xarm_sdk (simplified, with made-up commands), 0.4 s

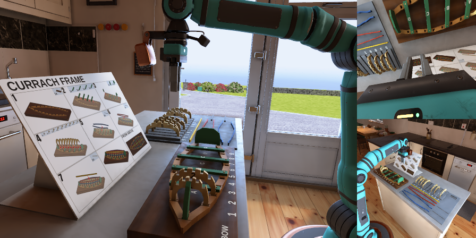R 698 112 233, 0 1 -100, 5 100 0, 21. Camera 573 828 309, 15 -96 -23, -99 -16 3
arm.set_servo_cartesian([697.9, 111.9, 233.4, 179.7, -0.3, 177.2])
arm.set_gripper_position(164)

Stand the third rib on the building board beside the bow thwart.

arm.set_servo_cartesian([736.4, 3.0, 232.8, 180.1, -0.1, 177.2])
